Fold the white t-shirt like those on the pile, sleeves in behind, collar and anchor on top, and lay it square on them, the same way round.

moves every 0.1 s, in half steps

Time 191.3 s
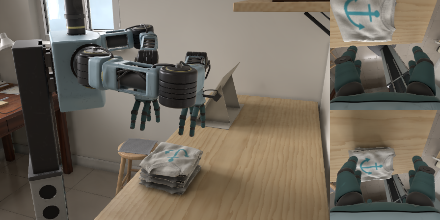C520 R525612507494599486462485409112t519434631i519566631m481566631r481434631e509557441 L485612522494599486462485409112t519566631i519433631m481434631r481566631e479548605

hold
hold
hold
hold
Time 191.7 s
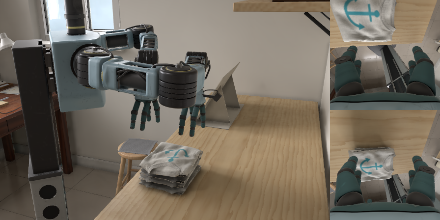C520 R525612507494599486462484409112t519434631i519566631m481566631r481434631e509557441 L484612522494599486462485409112t519566631i519433631m481434631r481566631e479548605

hold
hold
hold
hold
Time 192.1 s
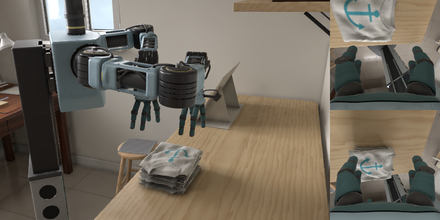C520 R525612507494599486462484409112t519434631i519566631m481566631r481434631e509557441 L484612522494599486462485409112t519566631i519433631m481434631r481566631e479548605

done
